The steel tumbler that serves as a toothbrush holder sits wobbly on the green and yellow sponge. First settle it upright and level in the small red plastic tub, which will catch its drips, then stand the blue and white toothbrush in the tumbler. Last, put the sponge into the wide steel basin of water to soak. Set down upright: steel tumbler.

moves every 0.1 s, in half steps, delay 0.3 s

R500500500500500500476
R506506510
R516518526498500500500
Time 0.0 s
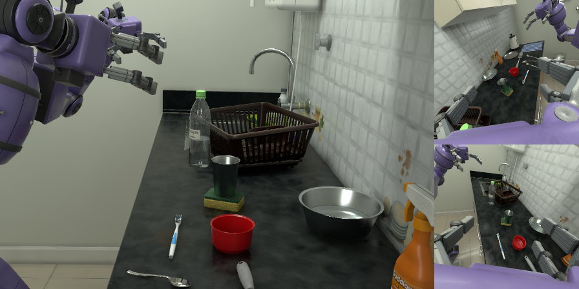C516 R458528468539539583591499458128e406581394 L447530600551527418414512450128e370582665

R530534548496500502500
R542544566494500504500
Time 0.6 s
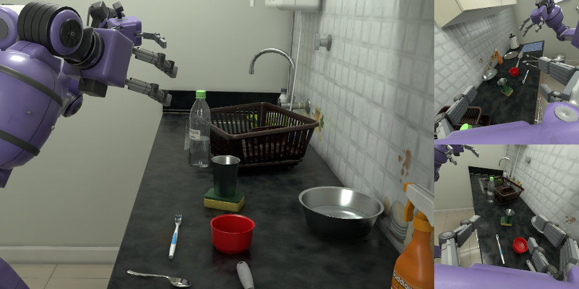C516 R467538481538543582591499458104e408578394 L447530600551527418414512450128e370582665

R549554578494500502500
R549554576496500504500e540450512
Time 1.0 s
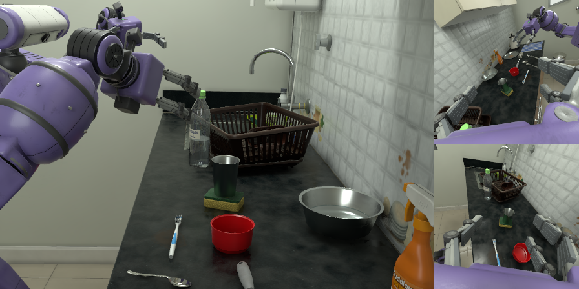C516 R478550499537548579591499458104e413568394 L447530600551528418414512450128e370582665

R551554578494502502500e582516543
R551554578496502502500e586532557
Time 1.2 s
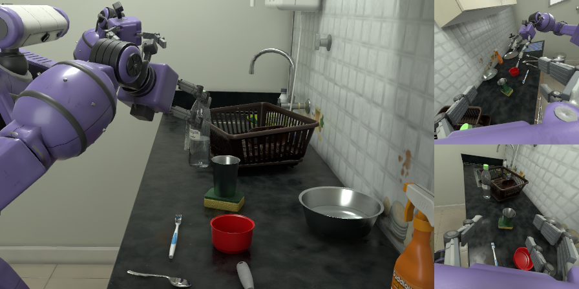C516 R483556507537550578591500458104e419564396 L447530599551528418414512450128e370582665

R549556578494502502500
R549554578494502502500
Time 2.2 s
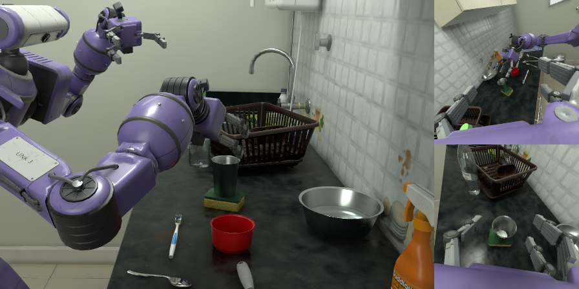C516 R504579540535558573590500456104e451577424 L447530600551527418414512450128e370582665

R502502500
R506518510
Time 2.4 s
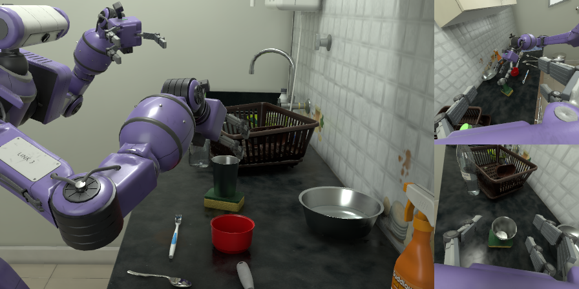C516 R504580540536558573590500456104e452577424 L447530600551527418414512450128e370582665

R510538520
R514554528
R516556530
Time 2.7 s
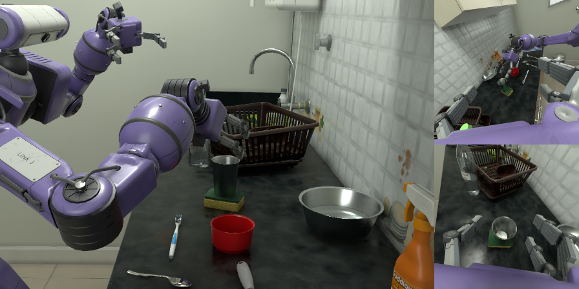C516 R505580540536558573590500456104e452577424 L447530600551527418414512450128e370582665

R512546526
R508530516
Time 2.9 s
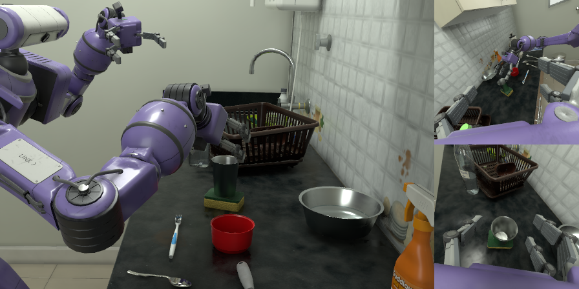C516 R506584543536558573590500456104e452579426 L447530600551527418414512450128e370582665

R502514508
R502504502
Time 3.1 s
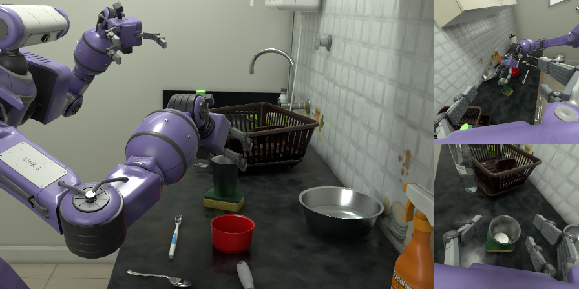C516 R508591547536558573590500456104e453585430 L447530600551527418414512450128e370582665

hold
R500500500500500500460
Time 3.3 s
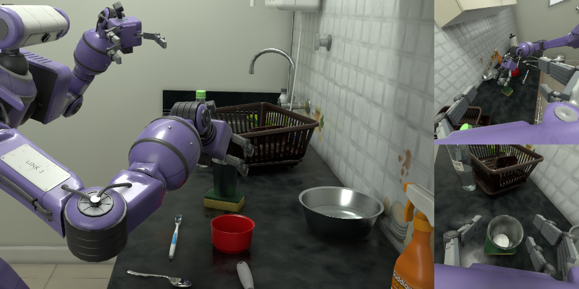C516 R508594548536558573590500456104e453586430 L447530600551527418414512450128e370582665

R500500500500500500460
R500500500500500500460
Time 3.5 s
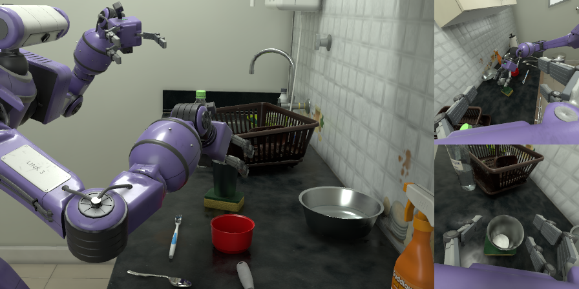C516 R509594548536558573590500456104e453586431 L447530600551527418414512450128e370582665

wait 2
R500500500500500500463
hold
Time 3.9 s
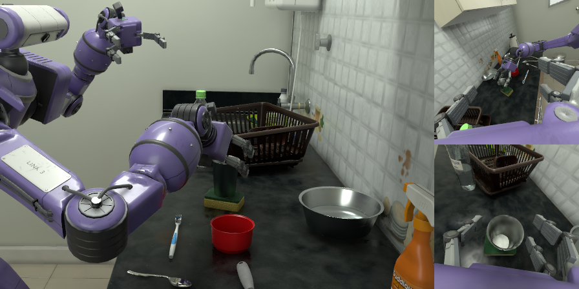C516 R509594548536558573590500456103e453586431 L447530600551527418414512450128e370582665

hold
hold
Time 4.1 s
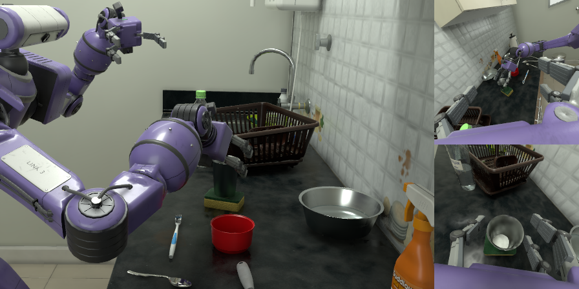C516 R509594548536558573590500456077e453586431 L447530600551527418414512450128e370582665

hold
R500478498500506500500
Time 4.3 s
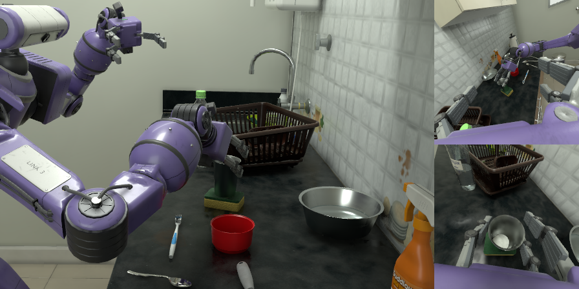C516 R509594548536558573590500456067e453586431 L447530600551527418414512450128e370582665

R500458492500512500500
R502454462500518500500
R505464428500520500500
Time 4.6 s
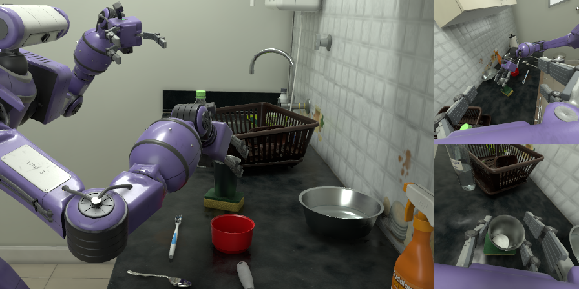C516 R509593548537558573589500455067e454585431 L447530600551527418414512450128e370582665

R507478404500518500500
R507490396500518500500e443470424
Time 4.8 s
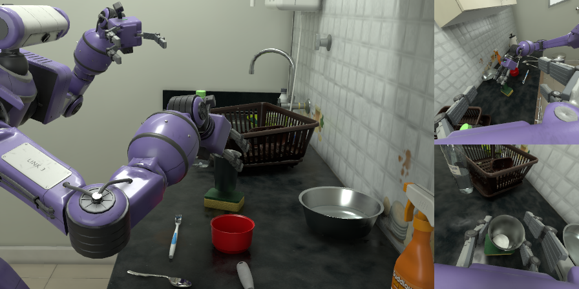C516 R509588545542558570586500449067e453583429 L447530600551527418414512450128e370582665

R507496396500516500500
R507496396500516500500
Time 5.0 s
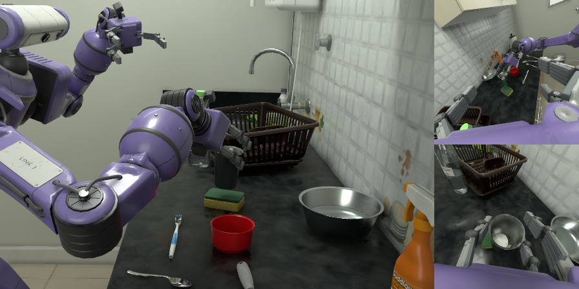C516 R510585534547558567582500443066e449580422 L447530600551527418414512450128e370582665

R507496394500516502500
R507496398500516500500
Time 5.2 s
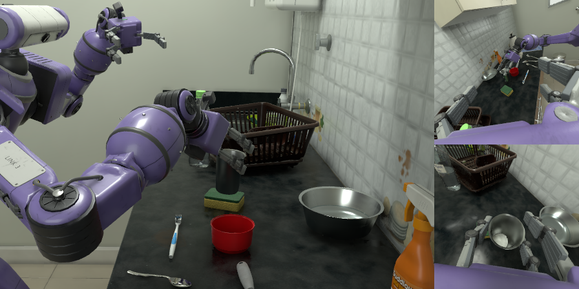C516 R510585526550558564579500438066e445578417 L447530600551527418414512450128e370582665

R507496408500514500500
R505498422498512500500
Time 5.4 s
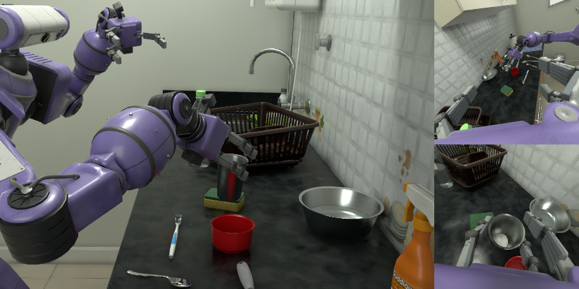C516 R511584514554558561575500434066e438575409 L447530600551527418414512450128e370582665

R506498442498510500500e460464474
R504500462500506500500e472472484
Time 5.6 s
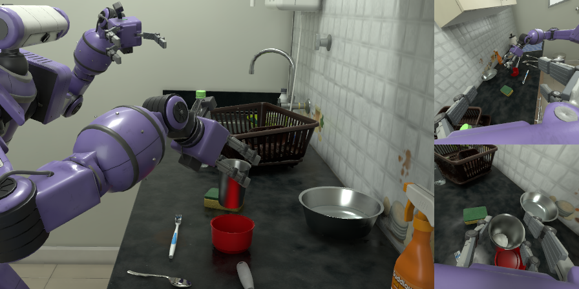C516 R512584501558558557570500429066e426569400 L447530599551527418414512450128e370582665

R502500482
R500498494500502500500
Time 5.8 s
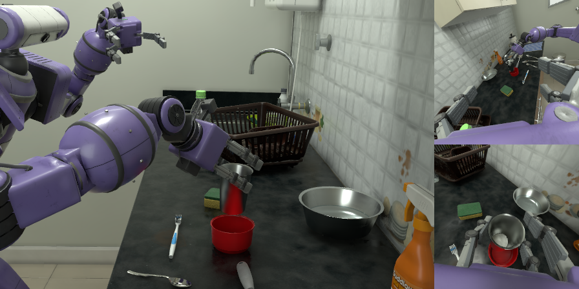C516 R512583495560558555568500427066e423567399 L447530600551527418414512450128e370582665

hold
hold
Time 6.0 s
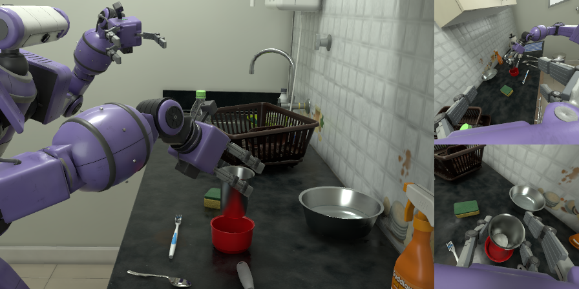C516 R512583492561558555567500426066e419563396 L447530600551527418414512450128e370582665

R498516500
R498532500
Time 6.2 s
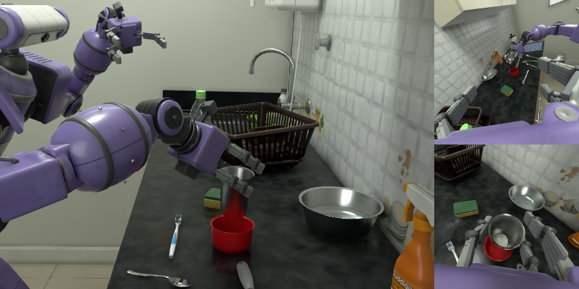C516 R512583491561558554566500425066e419563396 L447530600551527418414512450128e370582665

R498548500
R498556498
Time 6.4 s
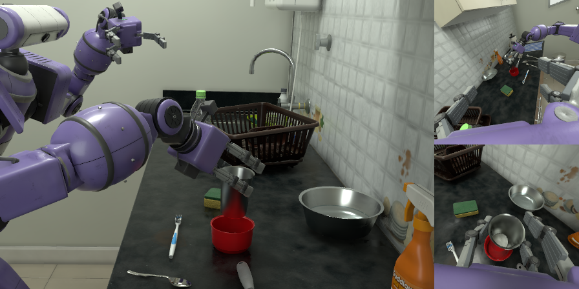C516 R512584491561558554566500425066e419563396 L447530600551527418414512450128e370582665

R498556498
R498546498
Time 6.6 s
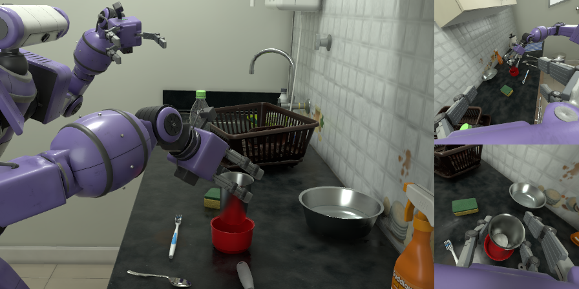C516 R512588491561558554566500425066e419564396 L447530600551527418414512450128e370582665

R498534500
R498524500
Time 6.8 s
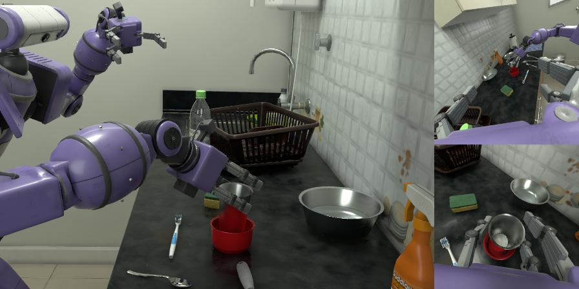C516 R512594491561558554566500425066e418567396 L447530600551527418414512450128e370582665

R500512500
hold
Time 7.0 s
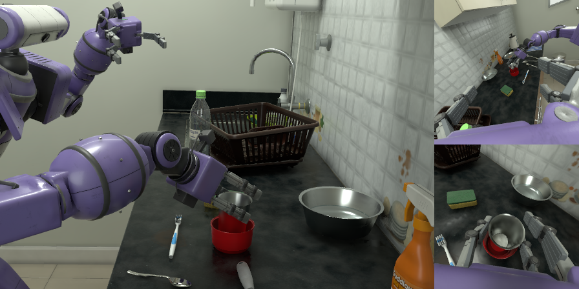C516 R512599491561558554566500425066e417570396 L447530600551527418414512450128e370582665

hold
R500500500500500500532
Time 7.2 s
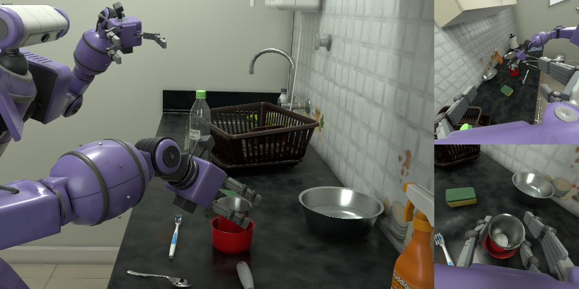C516 R512601491561558554566500425066e417571396 L447530600551527418414512450128e370582665

hold
hold
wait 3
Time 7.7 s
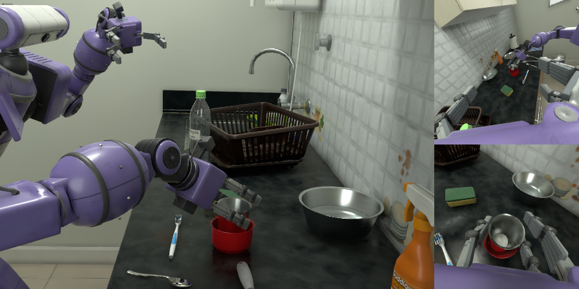C516 R512601491561558554566500425066e417572396 L447530600551527418414512450128e370582665

hold
hold
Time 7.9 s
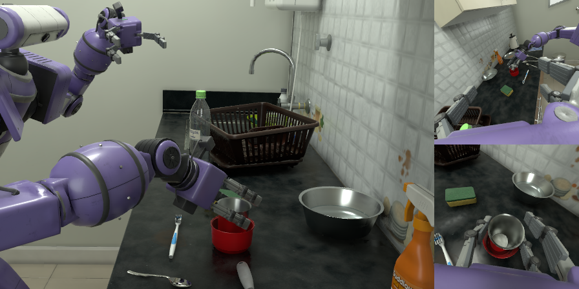C516 R512601491561558554566500425073e417572396 L447530600551527418414512450128e370582665

R498496498
R492482494496496504500
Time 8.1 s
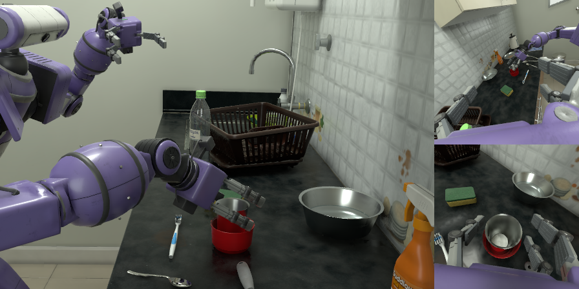C516 R512601491561558554566500425098e417572396 L447530600551527418414512450128e370582665

R484464488492492508500
R478446484488486510500
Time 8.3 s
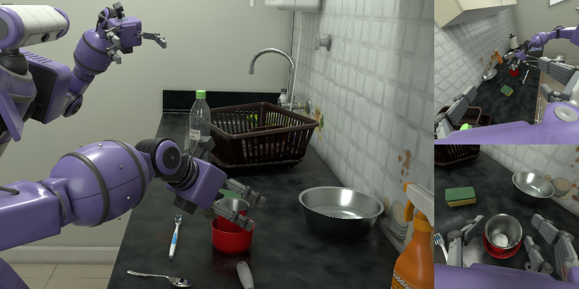C516 R512601491561558554566500425098e417571396 L447530600551527418414512450128e370582665

R470442486484482514460
R466452500482478516460
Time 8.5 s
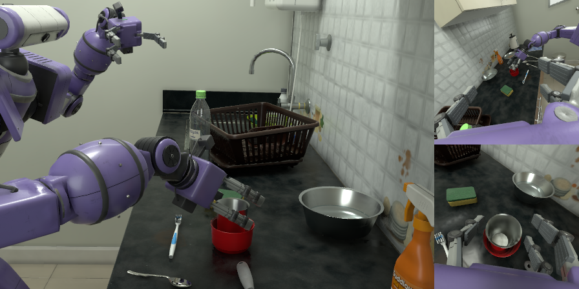C516 R511599490559560554568500426098e416566395 L447530599551527418414512450128e370582665

R466470512478476516460
R468486522478476516500
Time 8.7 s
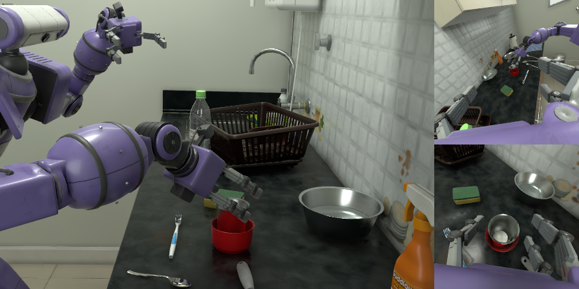C516 R508592488553565554572499430098e417560395 L447530600551527418414512450128e370582665

R470494526476476514500
R470498528476476514460
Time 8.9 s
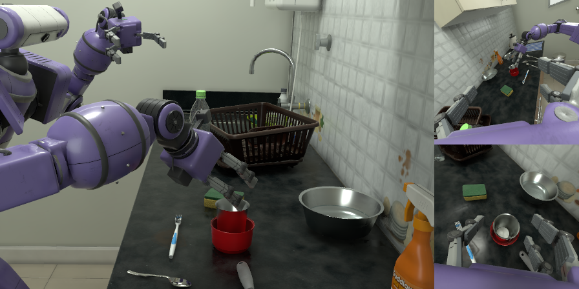C516 R504588489545572553577499437098e420559397 L447530600551527418414512450128e370582665

R470502528476476514460
R470510528476476512500
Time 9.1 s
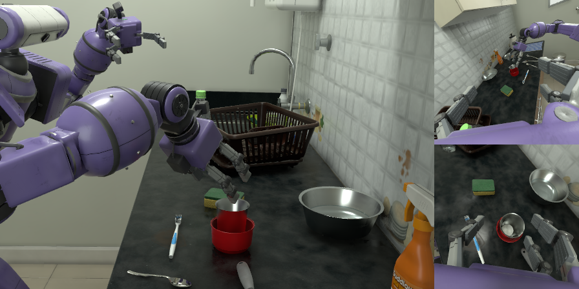C516 R500587491536579550583498444085e426560400 L447530599551527418414512450128e370582665

R470516528476478512500
R470524528474478510500
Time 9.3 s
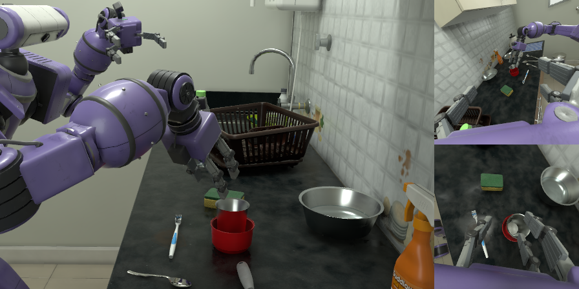C516 R498586493529583547586498450058e429560402 L447530599551527418414512450128e370582665

R470530528474476508500
R470538528474476508500
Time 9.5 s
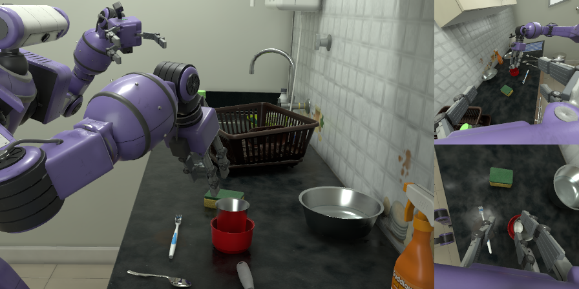C516 R494588497519590540592498460037e439561408 L447530600551527418414512450128e370582665

R472544526474478508500
R472548526474478506500
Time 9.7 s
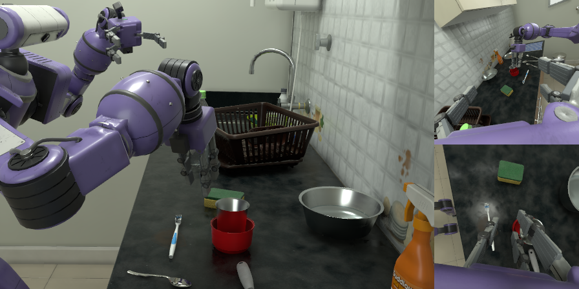C516 R490591500513594532595498468036e444562413 L447530600551527418414512450128e370582665

R472548526474478504500
R474544524478480504500e532498542
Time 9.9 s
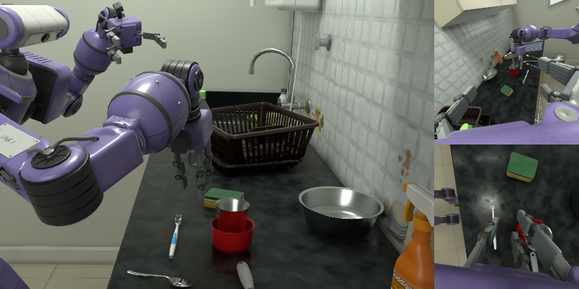C516 R488594503509596526597498475036e447563416 L447530600551527418414512450128e370582665

R478538520482482504500e526484534
R484528514486486502500e520490528
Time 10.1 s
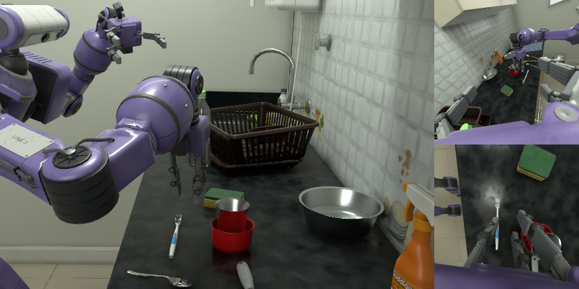C516 R484600506504599514599498486036e454565424 L447530600551527418414512450128e370582665

R488518510490492502500
hold
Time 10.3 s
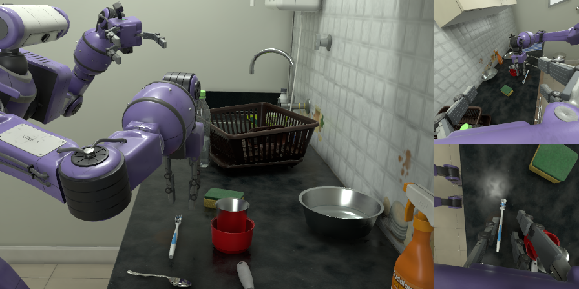C516 R482604508502600508600499492036e455565426 L447530600551527418414512450128e370582665

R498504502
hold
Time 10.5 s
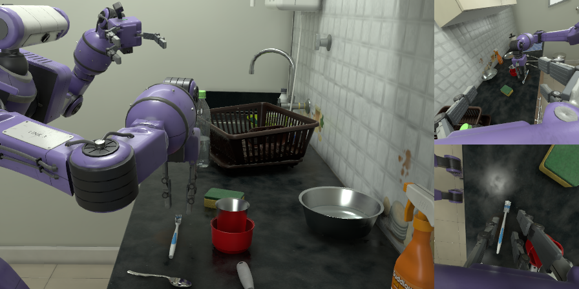C516 R480608510501600501600499498036e459564430 L447530600551527418414512450128e370582665

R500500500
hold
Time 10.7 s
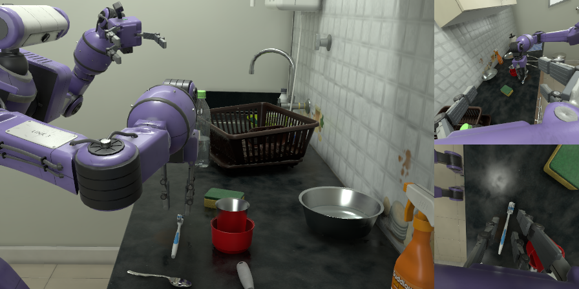C516 R480608511500600500600500499036e459564431 L447530600551527418414512450128e370582665

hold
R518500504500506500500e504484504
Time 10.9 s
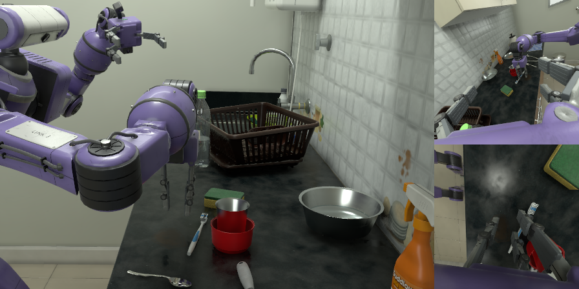C516 R480609511500600500600500498036e459564431 L447530600551527418414512450128e370582665

R538500508500512500500e510474514
R554500512500516500500e514482522
R558500514500518500500e516494526
